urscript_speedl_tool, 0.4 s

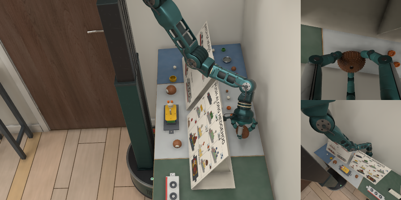R 269 1357 999, 2 100 -1, 37 1 93, 57, tips 0 -35 152, 32 19 153, -32 19 152. Base. Camera 1417, -9 73 67, 99 12 0

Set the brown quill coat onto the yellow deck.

speedl(in_tool([-0.043, -0.022, -0.150, 0.19, -0.30, -0.80]), a=5)
rq_move(183)
set_thumb([0.000, 0.000, 0.000])
set_index([0.000, 0.000, 0.000])
set_middle([0.000, 0.000, 0.000])
set_base([0.000, 0.000, 0.000])
